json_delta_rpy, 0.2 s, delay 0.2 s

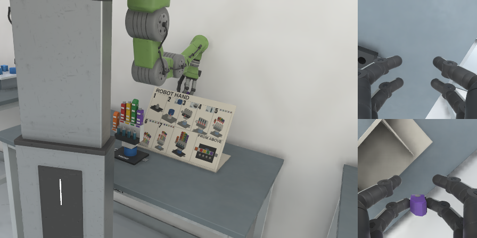R 548 -316 994, -7 18 -98, 91 41 1, 42, tips 19 -29 146, 18 29 147, -18 18 144, -18 -18 144. L 495 385 840, 0 0 -100, 5 100 0, 42, tips 18 29 146, 18 -29 146, -18 -28 147, -18 29 147. Base. Camera -992 -393 1442, 93 6 -35, 9 -99 9

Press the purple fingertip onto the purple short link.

{"right": {"position": {"x": -0.7, "y": 53.8, "z": 22.9}, "rotation": {"roll": -0.1, "pitch": -0.1, "yaw": -0.5}}}
